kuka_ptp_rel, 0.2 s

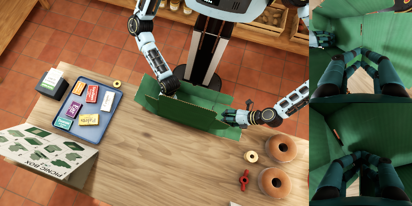R joints 25 21 -56 87 28 -83 -21, 424 -100 878, 8 -2 -100, 33 94 1, 0, tips 18 -4 129, 19 5 129, -19 6 130, -19 -6 130. L joints 50 59 -91 88 125 -39 -93, 414 187 925, 4 -68 -73, -2 73 -69, 0, tips 18 6 131, 19 -5 131, -19 -5 132, -19 5 132. Torso joints 889. Base. Camera 797 9 1960, -31 -15 -94, -35 94 -3

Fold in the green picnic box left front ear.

R: PTP_REL {A1 -0.01, A2 0.05, A3 0.03, A4 0.00, A5 0.05, A6 0.04, A7 -0.05}
R: GRIP(0.4)
L: PTP_REL {A1 -3.33, A2 9.73, A3 0.74, A4 9.33, A5 0.64, A6 1.06, A7 -2.66}
